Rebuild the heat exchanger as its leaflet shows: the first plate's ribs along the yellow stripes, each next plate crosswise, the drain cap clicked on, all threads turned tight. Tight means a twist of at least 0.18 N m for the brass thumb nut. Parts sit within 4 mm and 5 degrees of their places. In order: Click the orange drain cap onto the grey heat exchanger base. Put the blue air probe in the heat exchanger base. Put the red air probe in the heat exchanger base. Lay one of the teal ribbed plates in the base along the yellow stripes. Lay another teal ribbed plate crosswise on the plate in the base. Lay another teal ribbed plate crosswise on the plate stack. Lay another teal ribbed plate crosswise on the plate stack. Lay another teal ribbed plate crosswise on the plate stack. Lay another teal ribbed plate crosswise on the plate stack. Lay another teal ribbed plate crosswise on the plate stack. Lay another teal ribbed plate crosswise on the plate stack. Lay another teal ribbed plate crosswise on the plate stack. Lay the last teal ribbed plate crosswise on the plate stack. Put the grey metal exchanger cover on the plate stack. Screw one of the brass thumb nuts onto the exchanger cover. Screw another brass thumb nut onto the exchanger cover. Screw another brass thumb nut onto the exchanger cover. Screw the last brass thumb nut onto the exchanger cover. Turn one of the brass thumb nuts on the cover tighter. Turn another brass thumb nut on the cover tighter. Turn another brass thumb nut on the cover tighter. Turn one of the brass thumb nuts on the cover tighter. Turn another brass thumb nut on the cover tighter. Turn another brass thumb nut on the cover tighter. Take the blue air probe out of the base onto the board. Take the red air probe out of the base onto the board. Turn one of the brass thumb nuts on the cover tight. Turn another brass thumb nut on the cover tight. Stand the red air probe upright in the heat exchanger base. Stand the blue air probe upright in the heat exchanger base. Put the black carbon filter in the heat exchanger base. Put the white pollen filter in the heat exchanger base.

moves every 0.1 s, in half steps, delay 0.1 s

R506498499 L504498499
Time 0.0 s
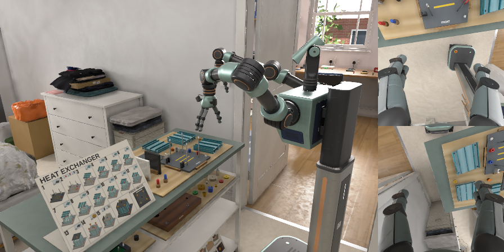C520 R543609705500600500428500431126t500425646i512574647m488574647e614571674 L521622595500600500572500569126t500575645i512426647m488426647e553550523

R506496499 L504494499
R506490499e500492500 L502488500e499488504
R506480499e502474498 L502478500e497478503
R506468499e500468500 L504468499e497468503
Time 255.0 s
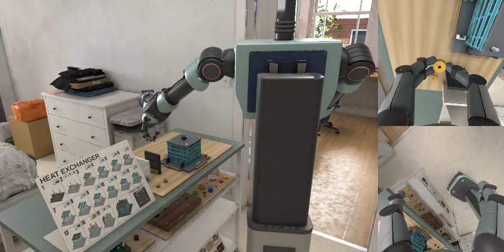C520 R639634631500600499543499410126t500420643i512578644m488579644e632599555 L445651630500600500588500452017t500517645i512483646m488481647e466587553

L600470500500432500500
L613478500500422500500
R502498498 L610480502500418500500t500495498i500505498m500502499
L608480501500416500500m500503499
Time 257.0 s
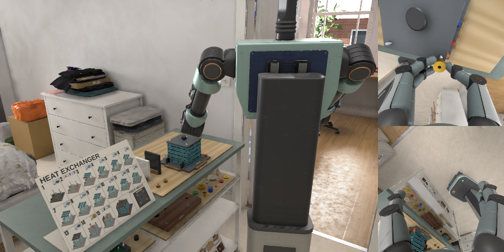C520 R639634631500600499543499410126t500420643i512578644m488579644e632599555 L509646632500600500538500592017t500516645i512483646m488481647e501608555

L493500503
L495500503
L498502502
L498502500
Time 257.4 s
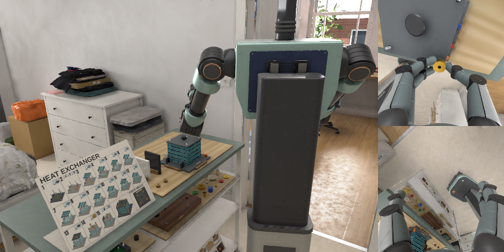C520 R639634631500600499543499410126t500420643i512578644m488579644e632599555 L508647633500600500538500592017t500516645i512483646m488481647e500607556

L500502498
L501504496
L501504496
L501504496
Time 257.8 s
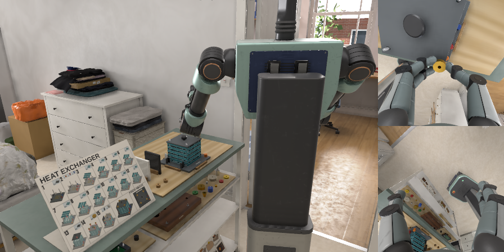C520 R639634631500600499543499410126t500420643i512578644m488579644e632599555 L507648633500600500538500592017t500516645i512483646m488481647e500607556

hold
hold
L500498498
hold
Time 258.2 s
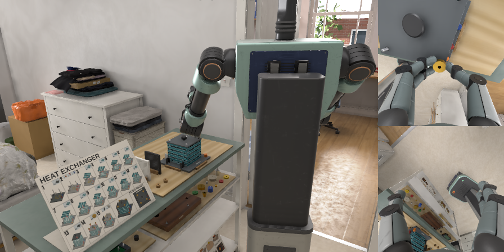C520 R639634631500600499543499410126t500420643i512578644m488579644e632599555 L508649633500600500538500592017t500516645i512483646m488481647e500608555

hold
hold
hold
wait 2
L499504496
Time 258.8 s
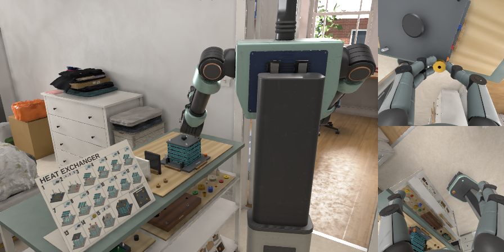C520 R639634631500600499543499410126t500420643i512578644m488579644e632599555 L508649633500600500538500592017t500516645i512483646m488481647e500608555

L499510496
L500510498
L500506498500508500500
L500502498500546500500
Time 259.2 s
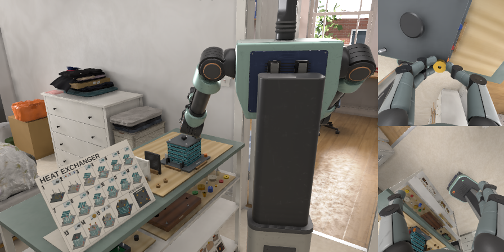C520 R639634631500600499543499410126t500420643i512578644m488579644e632599555 L507651633500600500538500592017t500517645i512484646m488481647e500608555

L503500497500588500500
L503500497500606500500t500495499
L503500495500610500500t500494498m500503499
L503498495500610500500
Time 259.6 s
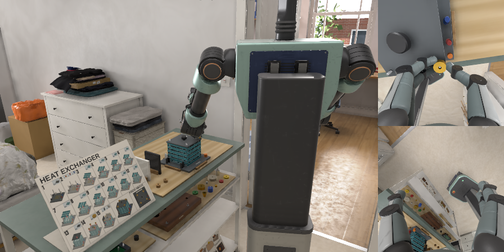C520 R639634631500600499543499410126t500420643i512578644m488579644e632599555 L508651633500600500580500559017t500517645i512484646m488481647e500608555

L503498495500610500500
L501500494500610500500
L502498492500610500500t500496499i500502499m500502499
R501498496 L500498492500610500500i500503499
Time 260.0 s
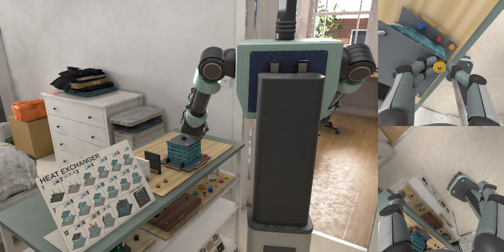C520 R639634631500600499543499410126t500420643i512578644m488579644e632599555 L508651633500600500598500480017t500517645i512484646m488481647e501608555

L499498494500614500500t500495498m500503499
L499498494500610500500i500505498m500505499
L497498493500608500500
L497498495500612500500t500496499m500504499
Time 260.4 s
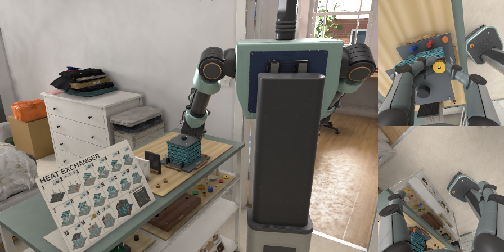C520 R639634631500600499543499410126t500420643i512578644m488579644e632599555 L508651632500600500552500415017t500516645i512484646m488480647e500609554

L497498495500610500500
L497498495500612500500
L497498495500610500500m500505499
L497498497500610500500
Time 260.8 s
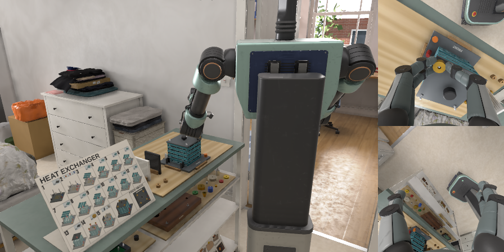C520 R639634631500600499543499410126t500420643i512578644m488579644e632599555 L508651631500600500471500404017t500516645i512484646m488480647e500609553

L497498497500610500500
L498498498500610500500
L498498500500610500500
L498498500500612500500
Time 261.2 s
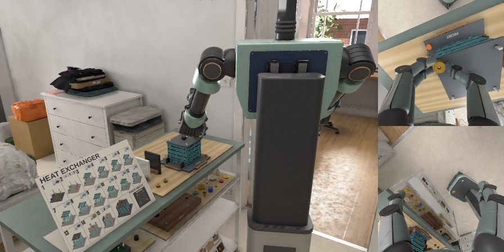C520 R639634631500600499543499410126t500420643i512578644m488579644e632599555 L507651632500600500410500456017t500516645i512484646m488480647e499608553

L498498500500612500500
L500498500500610500500
L500498500502612500500
L500498500502612500500
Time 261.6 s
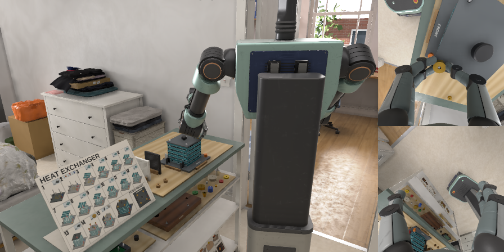C520 R639634631500600499543499410126t500420643i512578644m488579644e632599555 L507651632501600500407501537017t500516645i512484646m488481647e499608554

L500498500500612500500
L502498498500610502500
L502498498502602500500
L502498498500566500500
